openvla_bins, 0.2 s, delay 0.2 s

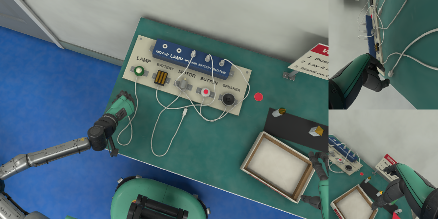R 372 174 675, 6 -16 99, 13 -98 -17, 96, tips 15 -12 123, 21 106 124, 4 106 125, -13 107 122, -28 104 102. L -161 -39 989, -28 -51 81, -92 39 -7, 14, tips 16 -27 124, 15 -68 126, 6 -44 74, -10 -40 66, -22 -39 60. Base. Camera 994, -1 -19 -98

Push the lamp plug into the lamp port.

128 128 128 128 128 128 255 128 128 128 128 128 128 128 128 128 128 128 128 128 128 128 129 128 135 128 128 128 37 128 128 128 128 128 128 128 128 128 128 128 128 128 128 128 128 128 128
